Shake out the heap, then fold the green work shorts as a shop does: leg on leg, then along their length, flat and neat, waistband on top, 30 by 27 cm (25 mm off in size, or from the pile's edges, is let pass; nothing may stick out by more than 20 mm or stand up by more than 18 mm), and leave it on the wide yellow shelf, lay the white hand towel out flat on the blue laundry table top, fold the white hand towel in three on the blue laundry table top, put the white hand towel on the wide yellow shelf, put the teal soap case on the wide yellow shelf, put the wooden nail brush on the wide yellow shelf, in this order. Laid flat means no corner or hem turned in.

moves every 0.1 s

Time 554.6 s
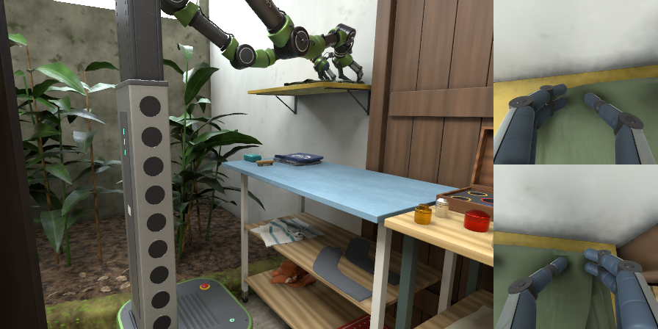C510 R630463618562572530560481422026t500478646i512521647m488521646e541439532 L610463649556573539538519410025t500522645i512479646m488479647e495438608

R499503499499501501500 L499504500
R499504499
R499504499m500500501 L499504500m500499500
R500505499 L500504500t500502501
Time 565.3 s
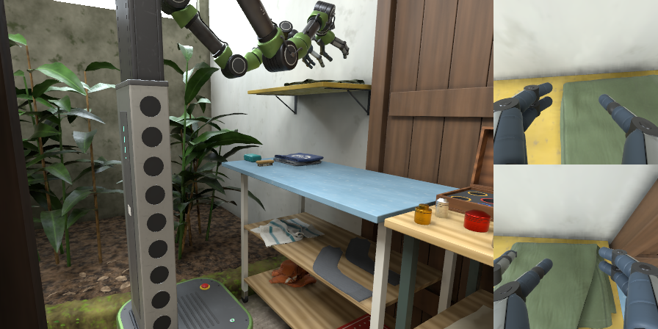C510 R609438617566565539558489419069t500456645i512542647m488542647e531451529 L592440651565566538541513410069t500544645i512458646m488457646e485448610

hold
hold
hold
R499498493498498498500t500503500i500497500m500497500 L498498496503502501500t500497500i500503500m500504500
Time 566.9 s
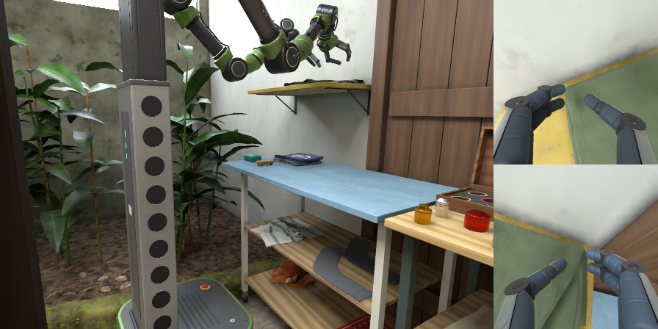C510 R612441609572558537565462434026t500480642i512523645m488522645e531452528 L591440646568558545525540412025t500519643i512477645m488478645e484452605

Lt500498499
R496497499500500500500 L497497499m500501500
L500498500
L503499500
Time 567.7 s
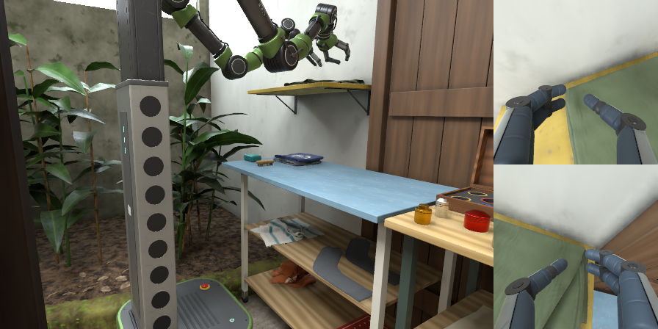C510 R611441609572559537565462434026t500479643i512522645m488522645e531451528 L592439647568558546526539412025t500520643i512478645m488478645e485450605

Lt500514503
hold
Ri500502500
R496497496502499500500t500493500i500507500m500507500
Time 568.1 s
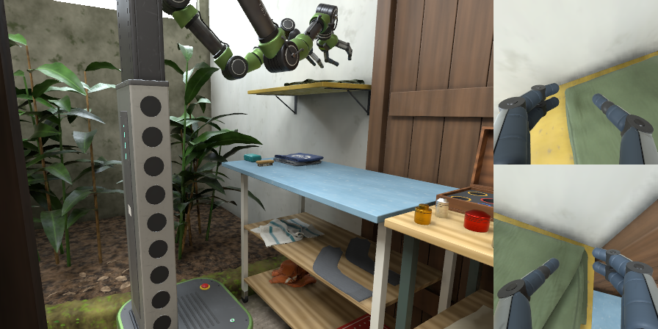C510 R612441609572559537565462434049t500466645i512533647m488533646e531451528 L592440646568558546526539412049t500534646i512467647m488468646e485450605

R494495490505498499500t500485500i500515500m500515500
R491493482510496499500t500477500i500522500m500522500
R487492473515495499500t500473500i500527500m500527500
R482489467519493499500t500477500
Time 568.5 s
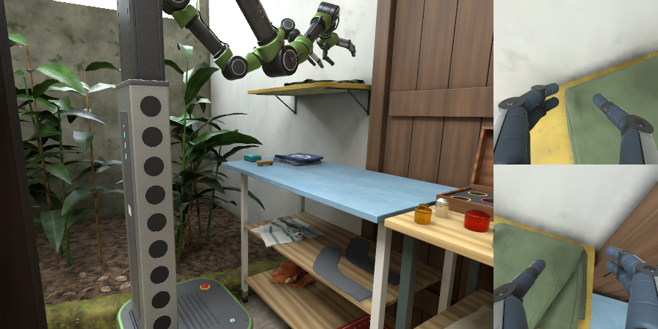C510 R609439603571553547568470433099t500441646i512557647m488557647e529456522 L592440646568558546526539412050t500534646i512467647m488467646e485450605

R479488464521492499500i500515500m500515500
R475486463521492499500
R472485463521492499500i500504500m500504500
R469485464521492499500
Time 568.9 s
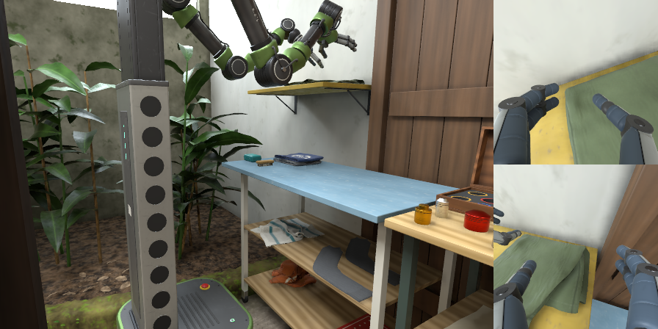C510 R601434591565537566574487434120t500431645i512568647m488568647e523466508 L592440647568558546526539412050t500534646i512467647m488467646e485450605

R467485466521492498500
R466485468521491498500
R467486472519489498500
R469487475517486497500
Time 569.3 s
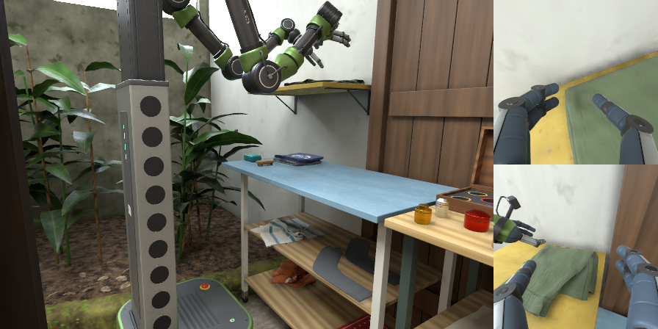C510 R590429580557519580581501442120t500431645i512568647m488568647e512473497 L592440646568558546526539412050t500534646i512467647m488467646e485450605

R470488478515484496500
R470488478515483496500
R469488478515482496500
R468488477515482496500
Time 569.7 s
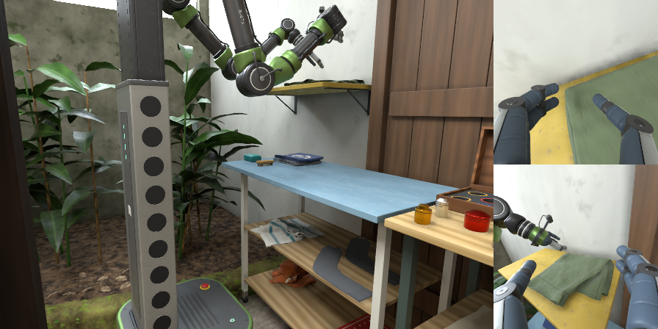C510 R580425573540501592592506460120t500431645i512568647m488568647e507475491 L592440647568558546526539412050t500534646i512467647m488467646e485450605

R467487477514482496500
R465487477514483496500
R464486477514483496500
R463486477515482496500
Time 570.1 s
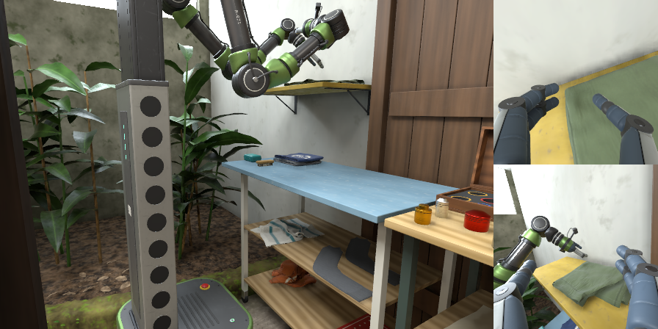C510 R568420565520483597598506481120t500431645i512568647m488568647e503476488 L592440646568558546526539412050t500534646i512467647m488467646e485450605

R462486476515482496500
R461486476514482496500
R460486476514483496500
R462486478513484496500
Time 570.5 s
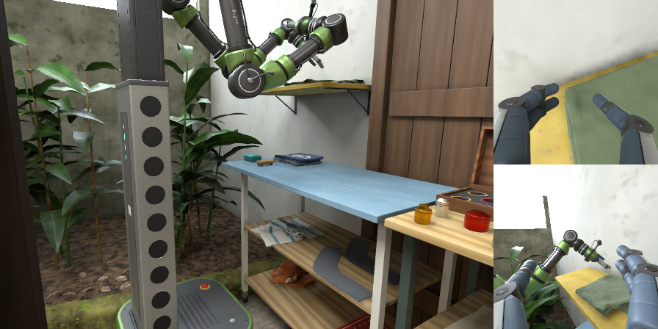C510 R555415557499466594600503503120t500431645i512568647m488568647e500477486 L592440647568558546526539412050t500534646i512467647m488467646e485450605

R467488482511486497500
R475491487508490497500
hold
hold
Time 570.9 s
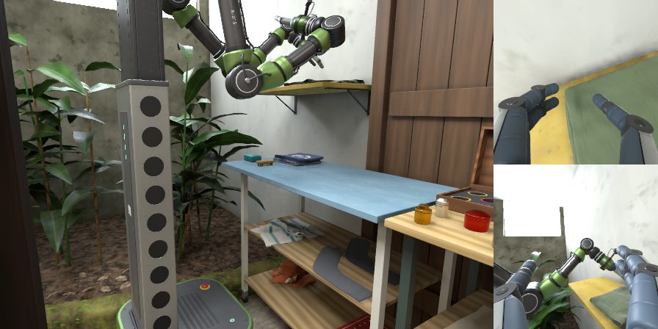C510 R548413553488458590599500514120t500431645i512568647m488568647e498477486 L592440647568558546526539412050t500534646i512467647m488467646e485450605

hold
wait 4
R495498499
R493498499
hold
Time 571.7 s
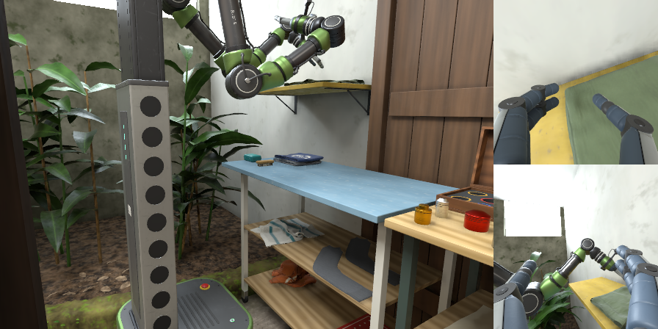C510 R547413553487458590599500514120t500431645i512568647m488568647e498477486 L592440647568558546526539412050t500534646i512467647m488467646e485450605

hold
hold
L498498496
L501498493
R497499499 L504497488
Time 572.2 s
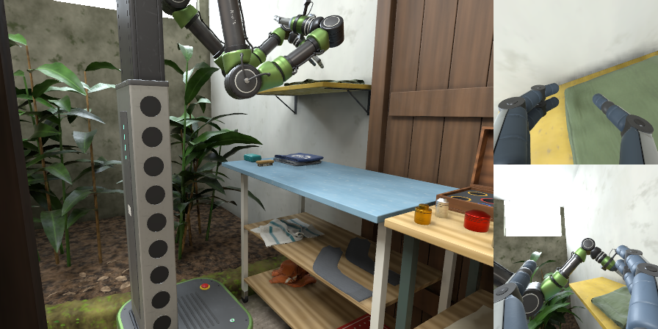C510 R547412553487458590599500514120t500431645i512568647m488568647e497477486 L592440646568558546526539412050t500534646i512467647m488467646e485450605

L507497485
L509497483
L511498483
L512499484
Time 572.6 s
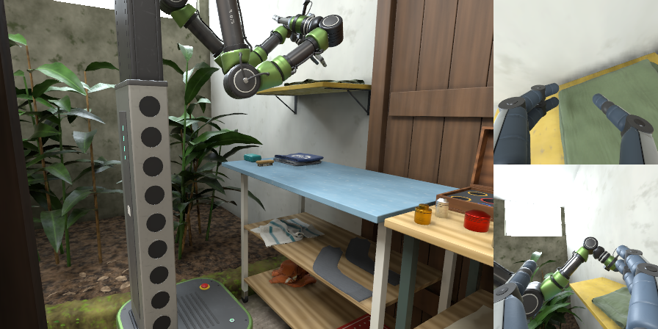C510 R546412553487458590599499514120t500431645i512568647m488568647e497477486 L595439640568558546526539412050t500534646i512467647m488467646e487449603

L511499485
L510498485
L509498484
L509498483
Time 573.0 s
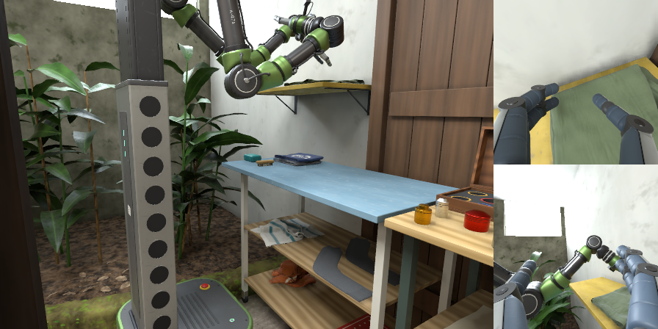C510 R547413553487458590599500514120t500431645i512568647m488568647e498477486 L599439636568558546526539412050t500534646i512467647m488467646e490448600

L509498484
L509498483
L509498485
L508498487
